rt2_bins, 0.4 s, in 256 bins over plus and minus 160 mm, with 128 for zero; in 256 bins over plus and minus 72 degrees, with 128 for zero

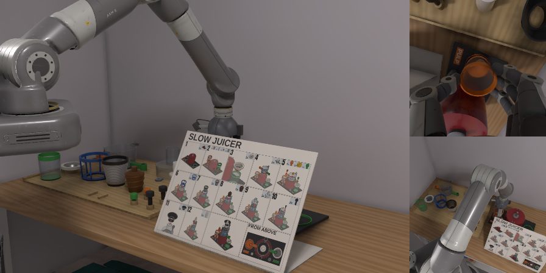R 622 240 107, 0 1 -100, 69 72 1, 73, tips 0 -48 175, 30 38 177, 0 48 178, -30 39 177. Base. Camera 63 -1300 595, 30 93 -22, 95 -31 -2

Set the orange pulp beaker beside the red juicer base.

0 128 128 123 128 128 128 134 128 115 130 128 132 129 128 141 130 128 134 129 128 128 128
